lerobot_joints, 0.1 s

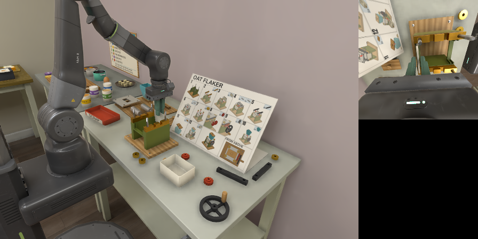R joints -2 23 104 0 53 92, 442 -54 995, 0 -1 -100, -100 0 0, 12. Torso joints 477. Base. Camera -84 -776 1431, 59 66 -47, 76 -66 2
{"j1.pos": -1.9, "j2.pos": 22.7, "j3.pos": 104.0, "j4.pos": -0.4, "j5.pos": 53.3, "j6.pos": 92.3, "grip.pos": 11, "t1.pos": 477.0, "forward.pos": 0.0, "left.pos": 0.0, "turn_left.pos": 0.0}

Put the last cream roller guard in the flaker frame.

{"j1.pos": -2.4, "j2.pos": 21.3, "j3.pos": 102.3, "j4.pos": -0.4, "j5.pos": 56.3, "j6.pos": 92.7, "grip.pos": 11, "t1.pos": 476.9, "forward.pos": -0.1, "left.pos": 0.1, "turn_left.pos": 0.0}
